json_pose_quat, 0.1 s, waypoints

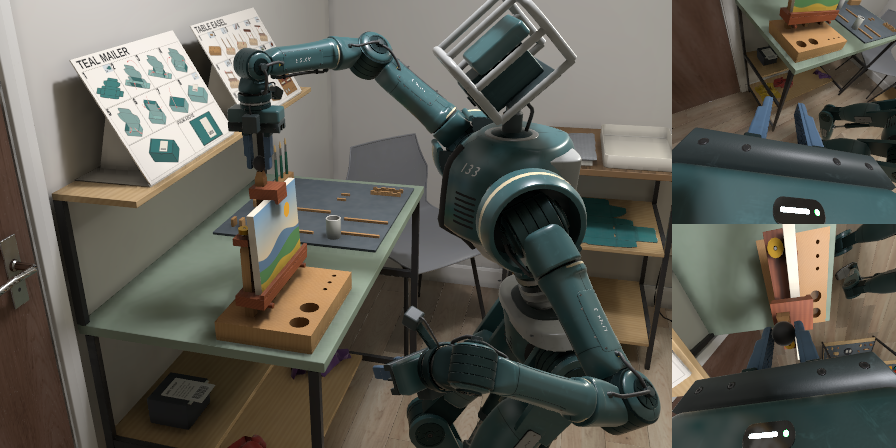R 528 -141 362, 0 -1 -100, -96 28 0, 29. L 312 357 167, 44 -76 -48, -87 -50 -1, 32. Base. Camera 441 1317 835, -5 -92 -39, -100 6 -3
{"right": {"position": [0.528, -0.141, 0.362], "rotation": [0.001, 0.601, -0.799, 0.003], "gripper": 0.029}, "left": {"position": [0.312, 0.357, 0.167], "rotation": [0.252, 0.745, -0.433, 0.441], "gripper": 0.032}, "base": [0.000, 0.000, 0.000]}

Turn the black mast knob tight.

{"right": {"position": [0.528, -0.141, 0.363], "rotation": [0.002, 0.495, -0.869, 0.003], "gripper": 0.000}, "left": {"rotation": [0.254, 0.745, -0.433, 0.439]}}
